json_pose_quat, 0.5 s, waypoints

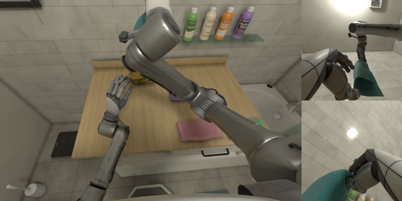R 640 -29 1403, 77 -9 -63, 63 -7 77, 5, tips 17 43 133, 25 65 135, 7 63 135, -11 58 131. L 552 77 1167, 76 -59 29, 24 -17 -96, 56, tips 13 -15 134, 25 -87 135, 7 -87 136, -11 -88 131. Base. Head -5 52. Camera 130 26 1591, 61 -7 -79, -8 -100 2
{"right": {"position": [0.640, -0.029, 1.403], "rotation": [0.320, 0.673, 0.604, 0.283], "gripper": 0.005, "thumb": [0.017, 0.043, 0.133], "index": [0.025, 0.065, 0.135], "middle": [0.007, 0.063, 0.135], "ring": [-0.011, 0.058, 0.131]}, "left": {"position": [0.552, 0.077, 1.167], "rotation": [0.358, -0.258, 0.537, -0.719], "gripper": 0.056, "thumb": [0.013, -0.015, 0.134], "index": [0.025, -0.087, 0.135], "middle": [0.007, -0.087, 0.136], "ring": [-0.011, -0.088, 0.131]}, "base": [0.000, 0.000, 0.000], "head": [-0.085, 0.908]}

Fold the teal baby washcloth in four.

{"right": {"position": [0.638, -0.018, 1.422], "rotation": [0.336, 0.684, 0.582, 0.284], "gripper": 0.000, "thumb": [0.017, 0.051, 0.130], "index": [0.023, 0.056, 0.132], "middle": [0.006, 0.061, 0.134], "ring": [-0.011, 0.059, 0.131]}, "left": {"position": [0.575, 0.032, 1.184], "rotation": [0.399, -0.235, 0.453, -0.762], "thumb": [0.012, -0.015, 0.134], "index": [0.025, -0.086, 0.135], "middle": [0.007, -0.086, 0.136], "ring": [-0.012, -0.087, 0.131]}}
